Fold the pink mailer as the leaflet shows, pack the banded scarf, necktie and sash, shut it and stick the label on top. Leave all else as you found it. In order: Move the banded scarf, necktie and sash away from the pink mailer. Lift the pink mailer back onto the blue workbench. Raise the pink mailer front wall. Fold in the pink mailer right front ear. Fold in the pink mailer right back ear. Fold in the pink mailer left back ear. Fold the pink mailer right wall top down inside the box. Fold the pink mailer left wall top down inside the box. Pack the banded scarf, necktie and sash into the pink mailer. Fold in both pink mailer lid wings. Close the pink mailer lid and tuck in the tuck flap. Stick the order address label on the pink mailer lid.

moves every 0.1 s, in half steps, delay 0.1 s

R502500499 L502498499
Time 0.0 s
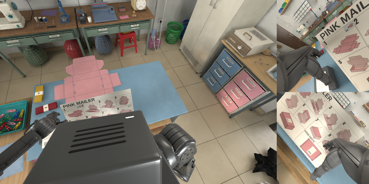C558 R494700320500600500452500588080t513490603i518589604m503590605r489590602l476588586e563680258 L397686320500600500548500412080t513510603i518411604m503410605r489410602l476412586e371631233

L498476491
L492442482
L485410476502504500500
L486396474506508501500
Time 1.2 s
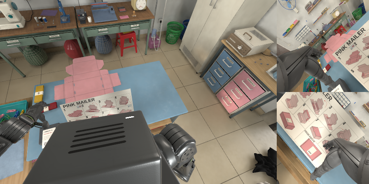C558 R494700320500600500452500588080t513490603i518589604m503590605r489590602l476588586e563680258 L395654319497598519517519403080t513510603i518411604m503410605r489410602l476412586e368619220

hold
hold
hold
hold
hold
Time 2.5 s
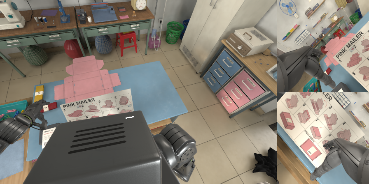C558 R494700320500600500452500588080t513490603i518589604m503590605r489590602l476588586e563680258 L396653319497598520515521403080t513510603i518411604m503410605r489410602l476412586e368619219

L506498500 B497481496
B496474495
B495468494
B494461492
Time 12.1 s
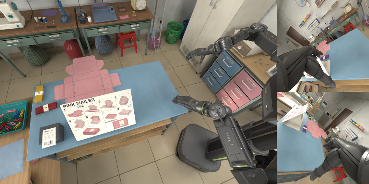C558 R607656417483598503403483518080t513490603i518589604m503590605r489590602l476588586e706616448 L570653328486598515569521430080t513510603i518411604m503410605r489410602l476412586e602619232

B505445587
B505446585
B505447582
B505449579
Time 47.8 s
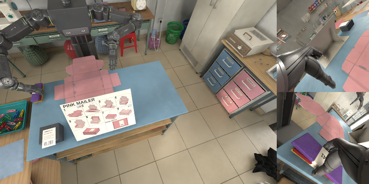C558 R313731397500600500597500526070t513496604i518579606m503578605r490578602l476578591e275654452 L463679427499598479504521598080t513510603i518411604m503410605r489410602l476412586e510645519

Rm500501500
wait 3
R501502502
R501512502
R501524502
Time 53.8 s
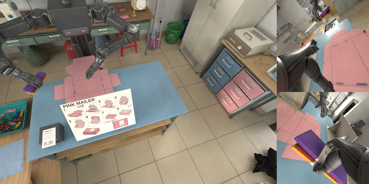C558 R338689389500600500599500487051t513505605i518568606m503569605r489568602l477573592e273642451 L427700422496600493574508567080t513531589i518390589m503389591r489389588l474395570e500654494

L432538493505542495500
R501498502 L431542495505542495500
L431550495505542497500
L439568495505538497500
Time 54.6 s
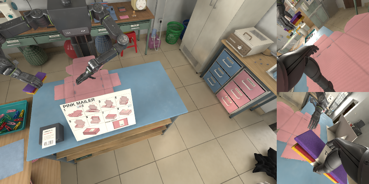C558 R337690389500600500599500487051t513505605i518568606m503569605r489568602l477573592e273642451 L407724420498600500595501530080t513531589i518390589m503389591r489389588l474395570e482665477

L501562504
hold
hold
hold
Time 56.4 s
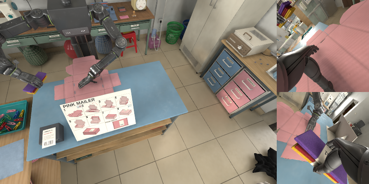C558 R338689389500600500599499487051t513505605i518568606m503569605r489568602l477573592e273642451 L407736420499600500595501530080t513531589i518390589m503389591r489389588l474395570e479671478

L501502504
hold
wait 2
L501502502
L501504502
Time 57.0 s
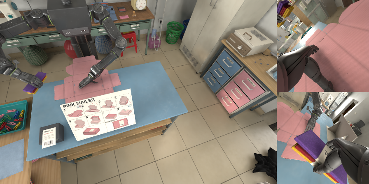C558 R338689389500600500599499487051t513505605i518568606m503569605r489568602l477573592e273642451 L407737421499600499595501530080t513531589i518390589m503389591r489389588l474395570e479672478

L501506502
L501508502500498502500
L501508502
L501508502
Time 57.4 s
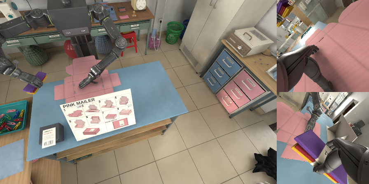C558 R338689389500600500599499487051t513505605i518568606m503569605r489568602l477573592e273642451 L407738421499600499595501530080t513531589i518390589m503389591r489389588l474395570e478672478

L501508502500500500500
hold
hold
L514506510500496500500t500499500
L534506521500490500500m499501501
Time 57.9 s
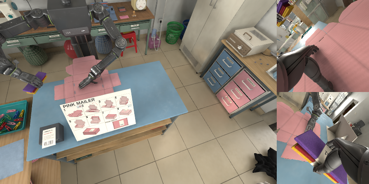C558 R338689389500600499599499487051t513505605i518568606m503569605r489568602l477573592e273642451 L407738421498600499595502530080t513532589i518390589m504389590r489389588l474395570e478672478

L556506531500482500500
L569506538500478502500m500503502
L573506539500478502500m500504503
L573506539500478500500
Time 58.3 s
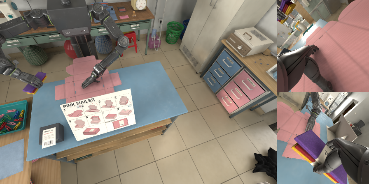C558 R338690389501600500599499487051t513505605i518568606m503569605r489568602l477573592e273642451 L414738424499600499593501538080t512531588i518390589m503387589r489389588l474395570e484672484

L573506539502478500500t502500501m500504502
L572506541502478500500m500505502
L573508539502478500500
L573508539500476500500m500505502
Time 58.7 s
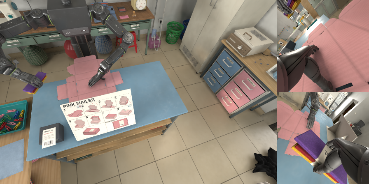C558 R338690389501600500599499487051t513505605i518568606m503569605r489568602l477573592e273642451 L427738431499600499586502551080t513531589i518390589m503388590r489389588l474395570e495669496

L573508539500476502500t501499501m500505503
L573508539500476502500
L575508539502478500500
Rt499518499i499488499m500495499r501497501l500499500 L575508537502478500500t500499501m499504503
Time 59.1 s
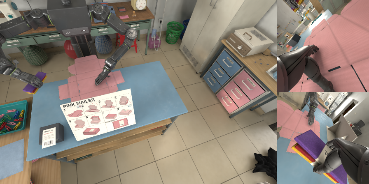C558 R338689389501600500599499487051t513505605i518568606m503569605r489568602l477573592e273642451 L438738436499600498579502561080t514531589i518390589m504389590r489389588l474395570e499667504

L573508537500478500500
L573506537500478500500t499499501
L573508539500478500500m499505503
L575508537502478500500
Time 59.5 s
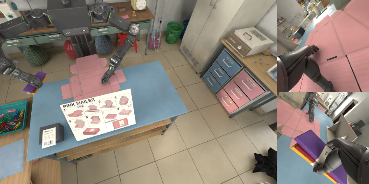C558 R338689389501600500599499487051t512505605i517568606m503569605r490568603l477572592e273642451 L449738441499600498571502571080t514531589i518390589m503389591r489389588l474395570e504664514

L562508532502482500500t499499501m500505503
L540508520
hold
Rt501519498i500489498m501496499l500499500 L507508506500498500500t498499501
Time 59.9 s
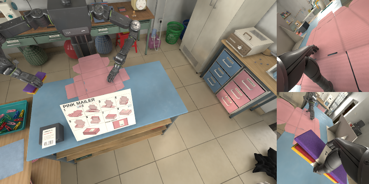C558 R338689389501600499599499487051t512504605i517568606m503568605r490568603l477572592e273642451 L460738446499600498563502578080t513531589i518390589m504389591r489389588l474395570e507661522

hold
Lm498506503
hold
hold
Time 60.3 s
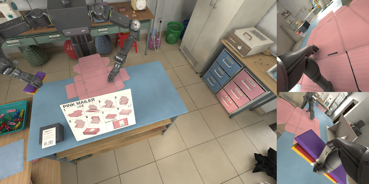C558 R338689389501600500599499487051t513505604i517568605m504569605r490568603l477571592e273642451 L460738446499600498562502578080t513531589i518390589m504389591r489389588l474395570e507660522

hold
L496464501
L484432498
L450426485498500501500m499501501
L415450477497502503500t501501499m501496498
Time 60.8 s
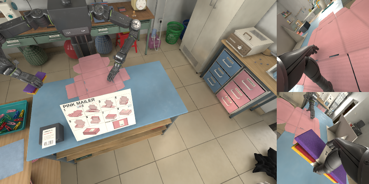C558 R338690389500600500599500487051t513505604i517568605m504569605r490568603l477571592e273642451 L459733446499600498562502578080t512531589i518390589m502394593r489389588l474395570e507659523

L391476467497502503500
L382488462497502503500m501497498
L380492462495502505500
Rt502519499m500496499r500496499l500499500 L379494464495504505500
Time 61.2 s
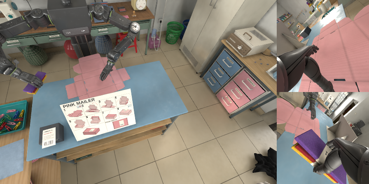C558 R338689389500600499599500487051t513505604i517568605m504569605r490568603l477571592e273642451 L443727440498600497563504578080t513531589i518390589m503390591r489389588l474395570e504664515

L381492464495504505500e447550423
L381494464495502505500e441548421
L381492464495502505500
L381494464495502503500
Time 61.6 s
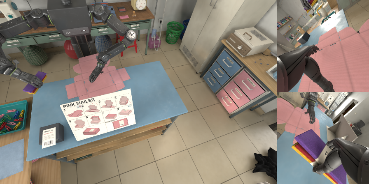C558 R338689389500600499599500487051t514504605i517568605m504568605r490567602l477570592e273642451 L422726434495600495564507576080t513531589i518390589m503390591r489389588l474395570e496673502

R501498502 L381492464495502503500
L381494464495502505500
L381492464495502505500
Rt499519499r500498500 L381492464495502505500
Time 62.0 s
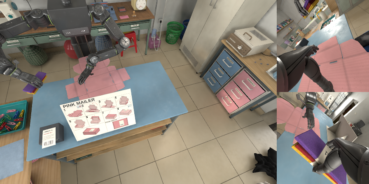C558 R338690389500600500599500487051t514504605i517568605m504568605r490567602l477570592e273642451 L401725427493600493565510575080t513531589i518390589m503390591r489389588l474395570e482681490

L381492464495502505500
L381494464493504504500
L384494463e398506448
L387498466495502503500e398502454
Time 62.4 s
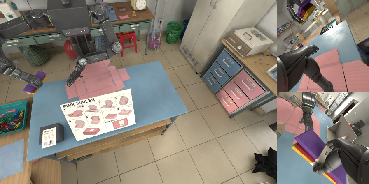C558 R338690389500600500599500487051t514504605i517568605m504568605r490568603l477570592e273642451 L380724421490599491566513574080t513531589i518390589m503390591r489389588l474395570e465685480

L404522470495502503500e407506468
L427548480495502503500e422516489
L457546489e451514500
hold
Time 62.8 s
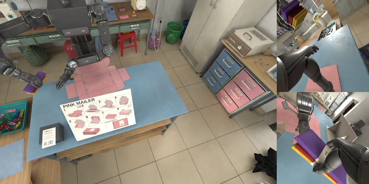C558 R338690389500600500599500487051t513504605i517568605m504568605r490568603l477570592e273642451 L361729415489599489567516573080t513531589i518390589m503390591r489389588l474395570e447687474

hold
hold
hold
hold
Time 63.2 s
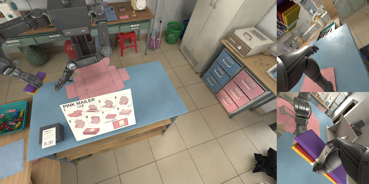C558 R338690389500600500599500487051t513504605i517568605m504568605r490568603l477570592e273642451 L360730414488599488567517573080t513531589i518390589m503390591r489389588l474395570e446687474

L501500502
hold
L501502502
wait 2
Rt499519498
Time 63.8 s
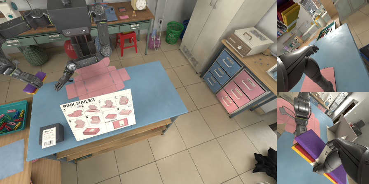C558 R338690389500600500599499487051t513504605i517568605m504568605r490568603l477570592e273642451 L360731414488599488567517573080t513531589i518390589m503390591r489389588l474395570e446687474

hold
hold
Lt500499501i500501502
Lt500496505i500506506m500503503r500501501
